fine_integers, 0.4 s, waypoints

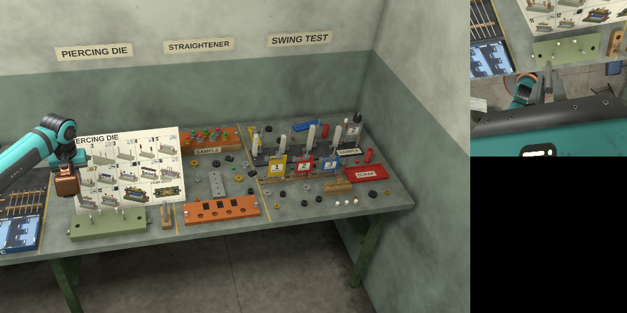R 428 -242 252, 0 -1 -100, 16 -99 1, 15. Base. Camera -654 -612 1300, 74 -12 -67, -13 -99 3
42771,-24202,25235,31218,2539,-40,1539,0,0,0

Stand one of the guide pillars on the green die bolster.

42253,-20650,15817,31401,1331,-76,0,4,-1,1
